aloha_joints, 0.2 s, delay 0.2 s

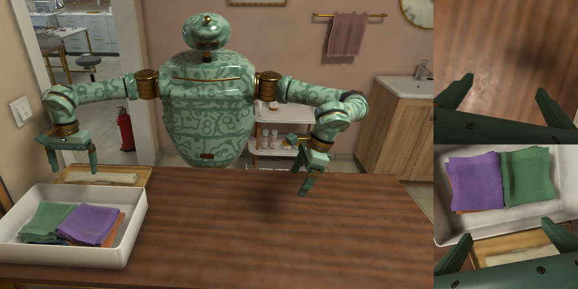R joints 93 68 -68 107 132 -127 83, 477 -375 182, 11 -2 -99, 0 -100 2, 110. L joints 97 63 -77 101 140 -112 -13, 482 300 171, 0 -26 -97, -100 -1 0, 100. Torso joints 295. Base. Camera 1153 99 686, -86 -5 -51, -6 100 0
[1.689, 1.103, -1.337, 1.770, 2.438, -1.954, -0.235, 0.91, 1.617, 1.180, -1.190, 1.860, 2.310, -2.222, 1.441, 1.00, 0.295, 0.000, 0.000, 0.000]

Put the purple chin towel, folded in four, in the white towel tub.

[1.688, 1.100, -1.338, 1.764, 2.437, -1.955, -0.237, 0.91, 1.435, 1.406, -1.096, 2.093, 2.062, -1.885, 1.267, 1.00, 0.295, 0.000, 0.000, 0.000]
